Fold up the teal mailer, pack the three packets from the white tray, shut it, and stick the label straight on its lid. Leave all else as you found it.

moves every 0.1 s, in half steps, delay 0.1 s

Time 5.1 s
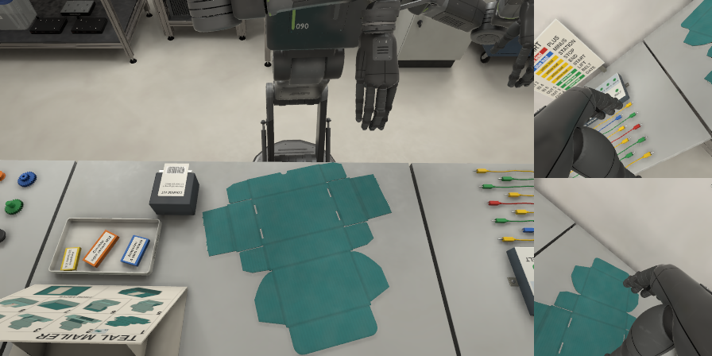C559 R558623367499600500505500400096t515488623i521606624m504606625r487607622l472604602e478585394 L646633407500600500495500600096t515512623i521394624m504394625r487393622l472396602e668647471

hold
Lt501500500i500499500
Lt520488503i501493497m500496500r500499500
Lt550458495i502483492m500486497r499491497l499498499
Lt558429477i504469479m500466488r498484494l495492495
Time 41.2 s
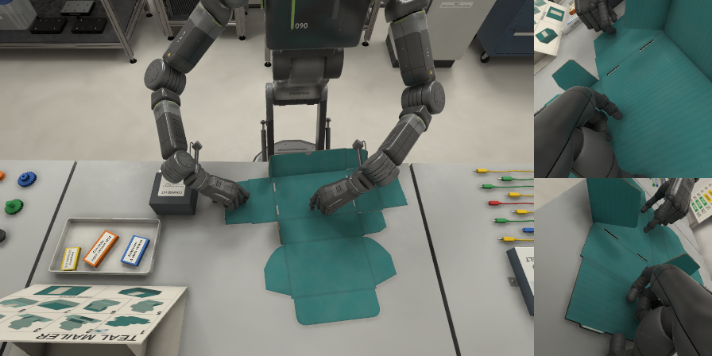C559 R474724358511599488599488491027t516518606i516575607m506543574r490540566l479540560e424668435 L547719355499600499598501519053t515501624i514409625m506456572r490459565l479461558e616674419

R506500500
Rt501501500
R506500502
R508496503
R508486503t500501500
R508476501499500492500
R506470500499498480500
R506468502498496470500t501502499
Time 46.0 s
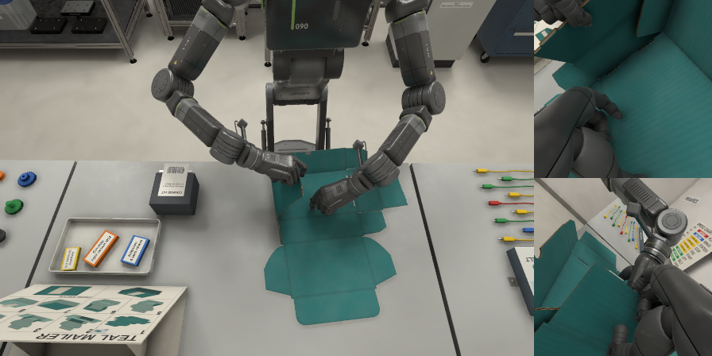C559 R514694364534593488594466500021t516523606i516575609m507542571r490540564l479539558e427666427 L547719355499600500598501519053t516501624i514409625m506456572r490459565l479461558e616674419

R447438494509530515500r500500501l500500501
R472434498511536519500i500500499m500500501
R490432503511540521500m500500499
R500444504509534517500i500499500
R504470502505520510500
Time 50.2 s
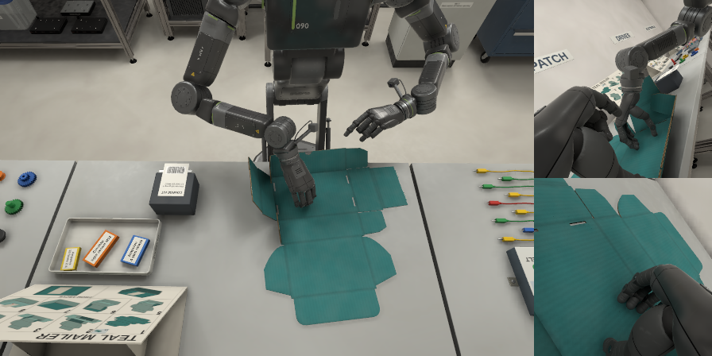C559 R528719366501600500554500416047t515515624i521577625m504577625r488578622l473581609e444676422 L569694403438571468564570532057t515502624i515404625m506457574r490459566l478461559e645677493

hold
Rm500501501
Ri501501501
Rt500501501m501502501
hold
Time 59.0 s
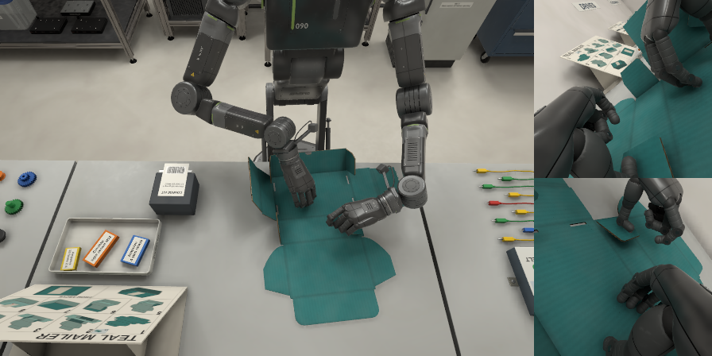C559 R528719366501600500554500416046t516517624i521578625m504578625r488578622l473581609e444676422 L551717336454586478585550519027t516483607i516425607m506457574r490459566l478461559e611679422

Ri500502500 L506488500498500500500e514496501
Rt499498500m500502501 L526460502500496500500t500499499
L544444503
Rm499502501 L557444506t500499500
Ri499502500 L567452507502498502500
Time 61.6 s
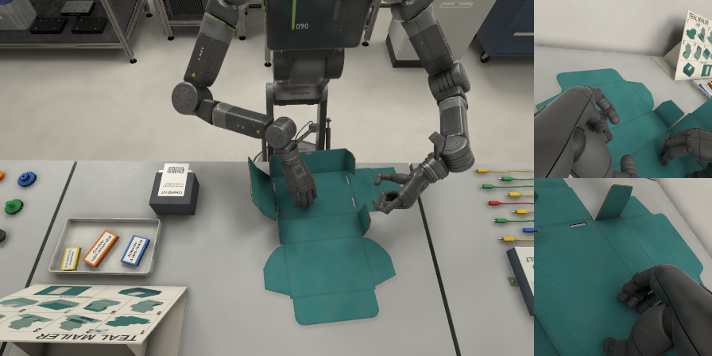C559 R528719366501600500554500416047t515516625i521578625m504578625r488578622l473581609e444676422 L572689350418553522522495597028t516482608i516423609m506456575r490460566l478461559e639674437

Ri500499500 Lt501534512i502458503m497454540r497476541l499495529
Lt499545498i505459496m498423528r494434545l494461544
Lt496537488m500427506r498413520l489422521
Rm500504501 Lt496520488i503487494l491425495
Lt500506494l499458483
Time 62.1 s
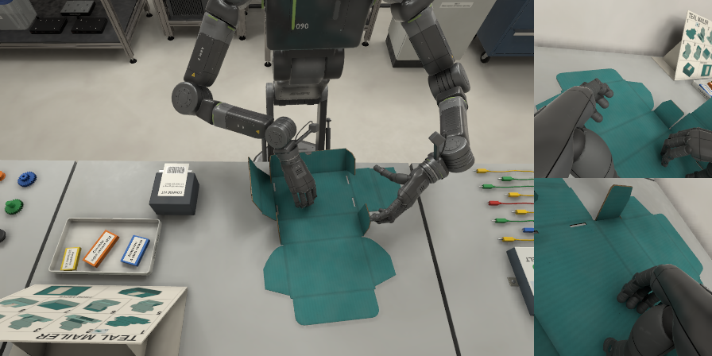C559 R528719366501600500554500416047t515516624i521578625m504577625r488578622l473581609e444676422 L572689350418553522523495597096t514534609i520373608m504373610r486377609l469391597e639674437

Lt501502497r501492495l501487489
R496516504t500493500i499502500m500507501r500503500l500502500 Ll502495495
R500500506t500490500i499504500m500510501r500505500l500504500 Ll501496495
R513486507t500489500i500505500m500510501 L498504500
R545482507t500495500i500505500m500509501 L496532502502500502500
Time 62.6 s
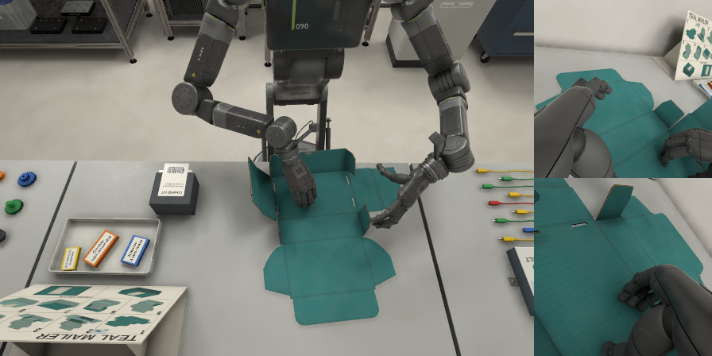C559 R529718367500600501554501416061t515508625i520581625m504585626r487582622l472584609e445676421 L572689349418553522523495597096t515536606i521370607m504370608r487370604l470377585e639674437

R575484509t500502500i500502500m500501500l500501500 L492562505502500506500
R593492514500502500500t500504500i501500500m500496499 L490582505503500508500
R593496514t500504500i500499500m500495499 L490582505501500508500
R567504509i500499500 L490564507500500506500
R534514506 L491542513500498504500
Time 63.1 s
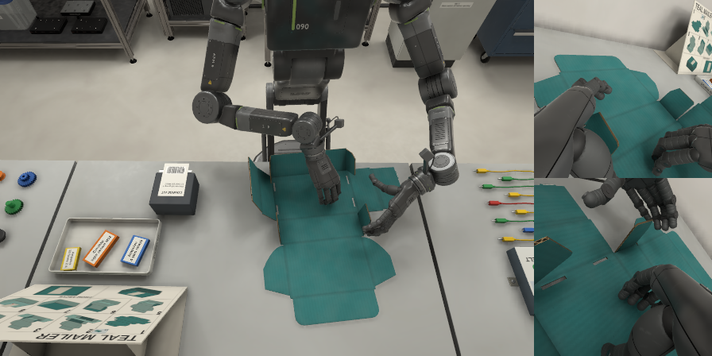C559 R549717369500600501553501415057t515511625i521583625m504583625r488583622l472585609e462680417 L570706350415547523523495597096t515536606i521370607m504370608r487370604l470377586e632680439

R508524503m500499500 L491518521498498502500
R502528504e500504506 L492506531
R498524504 L494492532496500502500
L496484532494502502500
Rt501501500i501502500 L496482536492504505500
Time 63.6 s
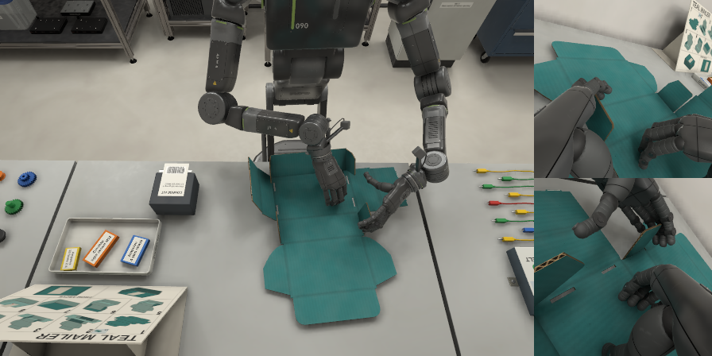C559 R551719368501600500553500415056t514510624i520581625m504581625r488583622l472585609e464680417 L569707356414546521523498597096t515536606i521370607m504370608r487365601l470377586e633683445

Rt501502500 L497480540488504507500r501505504
Rm501502501 L495486548485504509500r501507506
Ri501504500 L494494553481506511500r501509507
Rt502504501i501504501m500503502 L494502553479504511500r501510508
Ri501504501 L491510551477504512500r500512509
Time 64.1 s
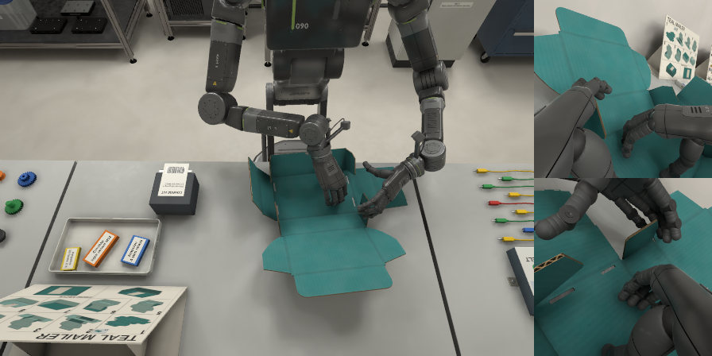C559 R551719368501600500553500415057t514509624i521581625m504581625r488583622l472585609e464680417 L568704366411543516525515596096t515536606i521370607m504370608r489363600l470377586e634686456

Rt502504501i500504501m500504502 L491518549477502512500r500513509e482524555
Rt502504500m500504501 L489524547479500511500r498513509
R496524504t502504500 L487528543481496509500r497512509
Ri500503500 L485530539483492509500r497512508
L480528529486486507500r496511507
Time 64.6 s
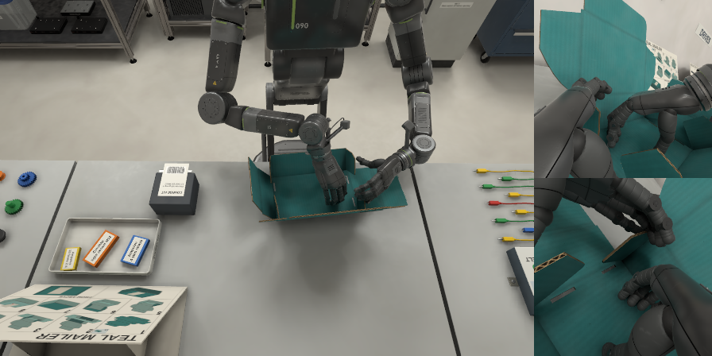C559 R551719369501600500553499415057t514511624i521583626m504582625r488583622l472585609e464680417 L566707376408539505521538590096t515536606i521370607m505370608r492370605l470377586e627692470

Rt503504500m501503501 L477524520492482507500
L483516509498486504500r495507505
Rt503503500 Lr494505504
Lr494504503
Ri500501499 Lr493503502
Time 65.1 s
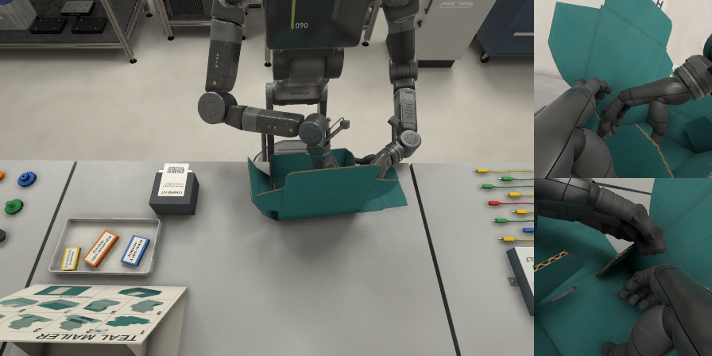C559 R551719369501600500553499415057t514511624i521584626m504583625r488583622l472585609e464680417 L563709379407536494511544589096t515536606i521370607m504370608r491373607l470377585e621695477

L500508498r492502502
L500508498506498500500t500495505i500506505m500506505r495506506l502506506
Rt504503500i500499500 L496508498506494500500t500489509i500511509m500511509r497511509l502511511
Rt504503501i500498501 L494508496506492502500t500488509i500511509m500512509r497513510l501512511
L492508497506490502500t500491507i500511509m500512509r496515510l500510508
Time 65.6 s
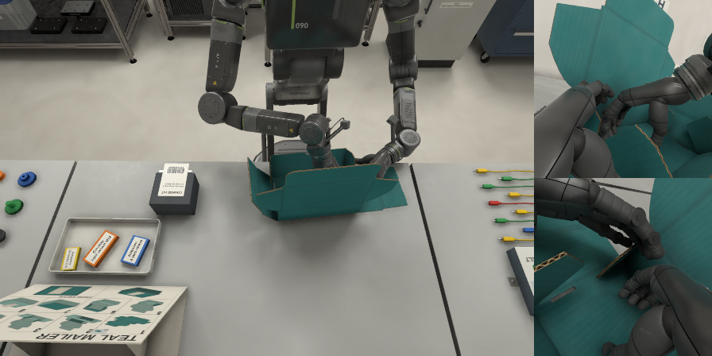C559 R551719369501600500553500415057t514511624i521584625m504582625r488583622l472585609e464680417 L563709378407537491509544589096t514530613i521380615m505379616r492377612l472388597e620695478

Rt504504501 L490508497506490502500t501500501i500511508m499511508r496515509
L488508497510490501500t501503497i500508505m499505504r495509505l500499499
L486508497512490501500t502498500i500501499m499498497l500497497
Ri500498499 L486510499516492501500t502495502i500501499m499498497l500497498
L486508497516492503500t503490506i500504501m499502500r495512506l499501501
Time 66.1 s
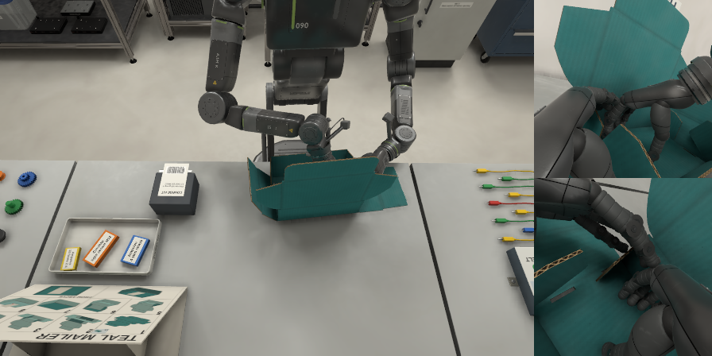C559 R551719369501600500553500415057t514511625i521583625m504582625r488583622l472585609e464680417 L562709378409537485502542591096t513528613i521387620m505386620r492380614l472393600e620695481

L488506495518494503500m499503502
L490506495520494503500t502496502
Rt505504500i500501501 L490506495520496501500t502497501i500504502m499502501r495512506l500502501
Rm499502502 L490508497518498501500t502497501i500504502m499502501r495512506
Lr494512505l500502501
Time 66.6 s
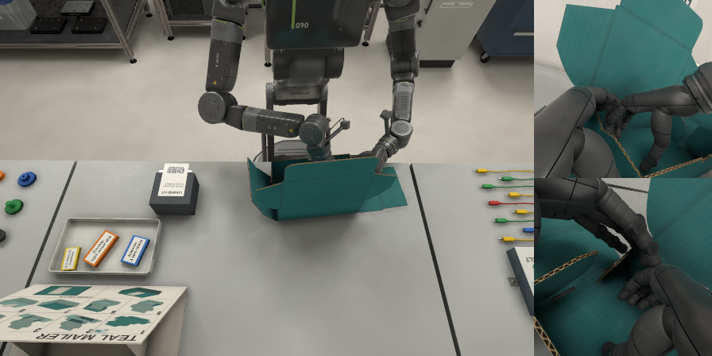C559 R551719369501600500553500415056t515511625i521581625m505583625r488583622l472585609e464680417 L561707377409538482496535594096t514520618i521392622m505390622r493383617l472396602e624694481

Ri500501500 Lt501498502i500503502m499502502r494512505
Lt501497502i500503502r494512504
Li500504502m499502502r494512504l501501501
Ri500501500 Lt502496502i500505502m499503502r494513504l501502501
hold
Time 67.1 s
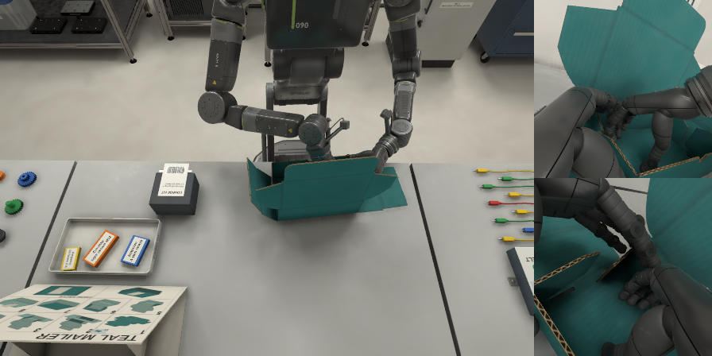C559 R551719369502600500553499415056t515511624i520582625m505582625r488583622l472585609e463680417 L561707377409538482496534594096t513517620i521393624m506392625r493387618l472398603e624693481

Lt502496501i500505502m499503501r494512504l500502501
Ri501501500 Lt502496501i500506502m498503501r494513504
R498518504t505502500i501504500m498505501r500502500l500502500 Ll500501501
R496486502m498506501
R494444502t505501500 Lm499502500
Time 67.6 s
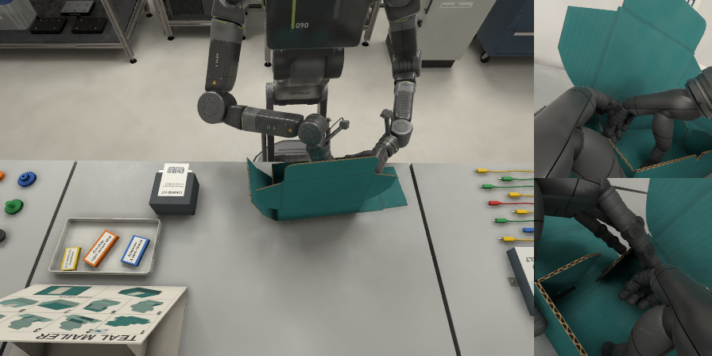C559 R550719369501600501553500415058t518512624i521585626m504585626r487584622l472587609e463680417 L561706377409538482496534594096t514513621i521396625m505395626r493389618l472400604e624694481

R494398498t500498500i501502500 Lt501498501
R492372497498498500500t497497500m501498500 Lt501497501i499505501m499502500l500501500
R480370497498492500500t496497500m501497499e487452457 Lt501495502i500506502m499502500r495512503
R460382495496486500500i500499500m501497499e463448464 Li500503501m499503500l500502501
R431400491494472496500 Lt500495502r494513504
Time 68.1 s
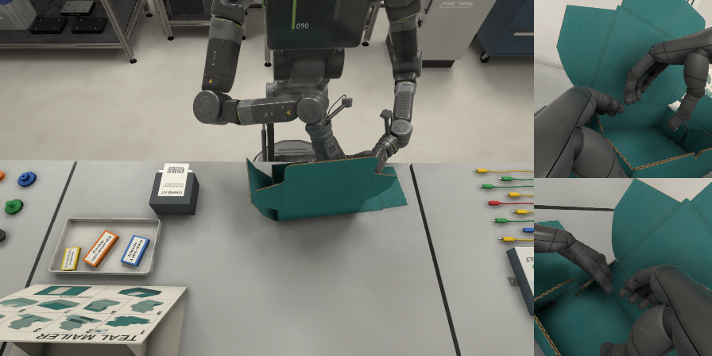C559 R546692369501600499556499417061t516510624i522586626m504585625r487585622l472587609e460671409 L561707376409538483497534594096t515512622i521401626m506397625r493390618l472400605e625693481

R407420486491460493500
R385440484485454493500 Lt500497501r494513504
R379458484477450492500 Lt501500500i500499499l500502501
R375476484469450492500 Lt501501500m498500500
R373488483465450492500 Lt501502499i500497499
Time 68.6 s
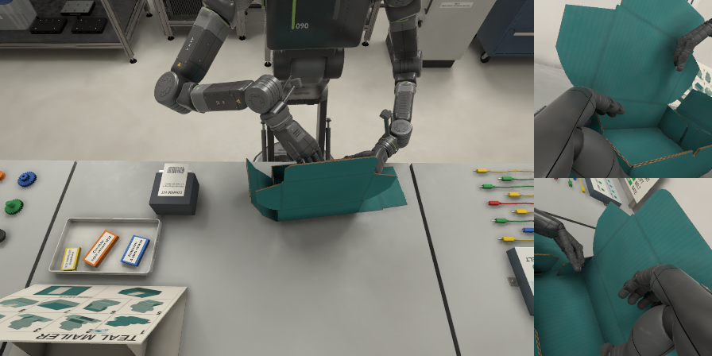C559 R520677365510598485583484446061t515509624i521585626m504585625r487585622l472587609e430660418 L561707376409539483497534594095t515512622i521404627m506398625r493390618l472401605e625693481

R375498484466452494500 Lt500502500
R379500482466454494500 Lt500502500m499499500
R384500482466456494500 Lt500501500i500495499
R388500480464456494500e462488565
R394500481466458494500e483512551
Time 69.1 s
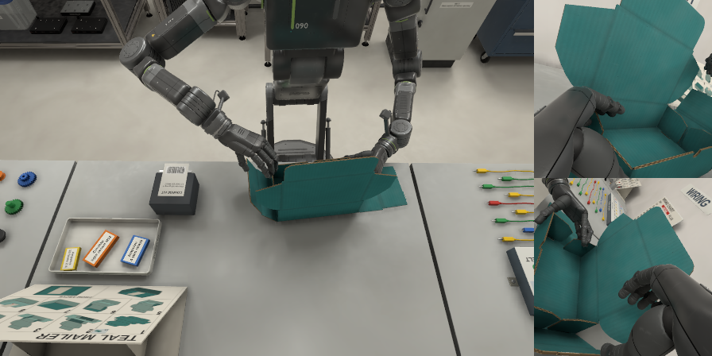C559 R491676360525589463594469489061t515509624i521585626m504585625r487585622l472587609e410651439 L560707376409539483497534594096t515516621i521400626m506398626r493390618l472401605e625693481

R405502484470460494500
R429500489478470498500
hold
R494502498498494500500
hold
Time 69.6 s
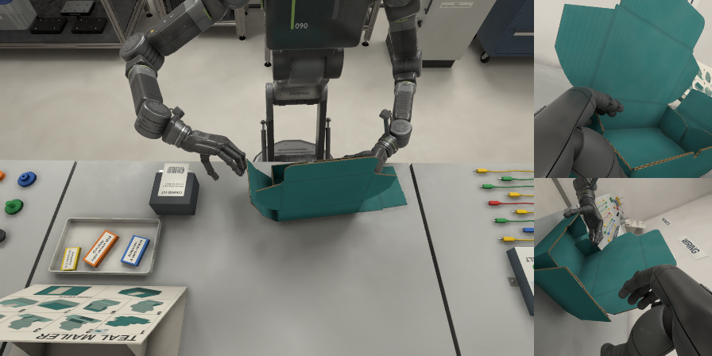C559 R477676358536582455593466513061t515509624i521585626m504585625r487585622l472587609e410653444 L560707376410539483497534594096t515516621i521399626m506398626r493390618l472401605e625693481

hold
R502528494496492498500t500502500i500498500m500497500r500497500l500497500 L496516502510500503500
R501556490492484497500t500504500i500496500m500495500r500496500l500496500
R503576490490478495500t500501500i499500500m500499500
R503574490490478495500t500511499i500495499m500498499
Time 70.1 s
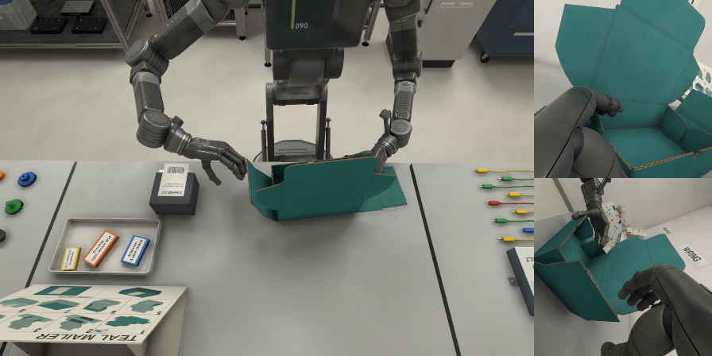C559 R477685357542579455591465523055t516512624i521583626m504581625r488581622l472583609e414659442 L560707376409539483497534594096t515516621i521399626m506398626r493390618l472402605e625693481

R505560492492482495500t499501500i500498500m500499500
R508540493494486496500t500508500i500495500m500496500
R516520497496492498500t500496500i500501500m500499500
R526504498498496498500t500497500i500501500
R540494501
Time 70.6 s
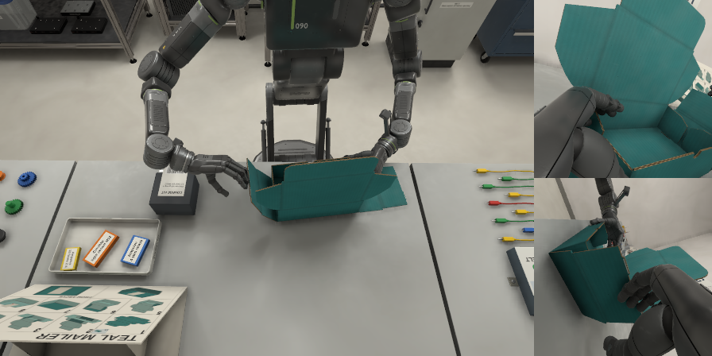C559 R480694356550574455586463535050t515515624i521580625m504580625r488581622l472583609e419666440 L560707376410539483497534594096t515516621i521399626m506398626r493390618l472402605e625693481

R554492504502498498500m500501501e507504491
R563494506502498498500
R565498506502498498500
R561504506500498498500m501499500
R556506504500498498500
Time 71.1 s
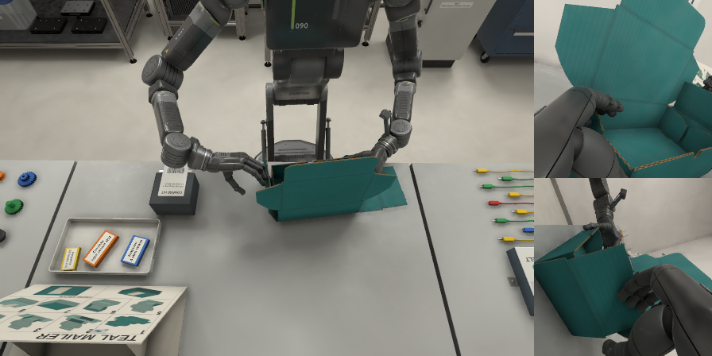C559 R494693358552574457585461536052t515514624i521580625m504580626r488581622l472583609e422668437 L560707376409539483497534594096t515516621i521399626m506398626r493390618l472402605e625693481

R552514504500498496500
R552520502500498496500
R546526503502496494500
R540530501502494494500
R534534500501494492500
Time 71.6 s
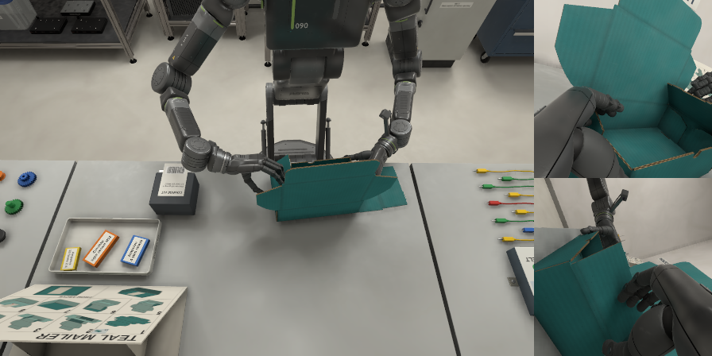C559 R506697359557571459582457538051t515514624i521578625m504580626r488581622l472583609e429674436 L560707376410539483497534594096t515516621i521399626m506398626r493390618l472402605e625693481

R530536500
R526534502500502504500i501504501
R520530505499510514500
R512528505499512518500i501503500e486492507
R506530504499510518500
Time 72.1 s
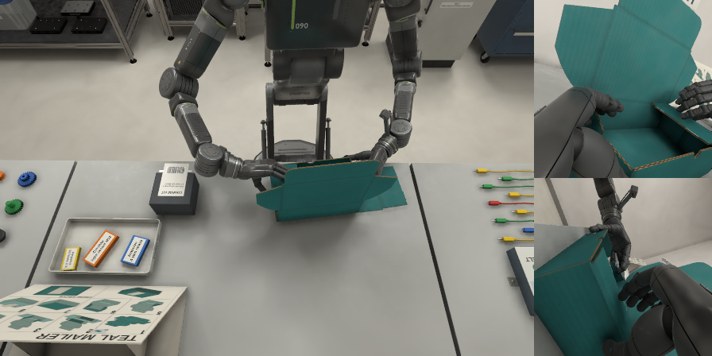C559 R511704360552574457585461536053t515514624i521582626m504580626r488581622l472583609e431676436 L560707376409539483497534594096t515516621i521399626m506398626r493390618l472402605e625693481

R502532502499506512500i501500500
R500530500i501499500
R500522498i501498500
Ri501497500
Ri501497500
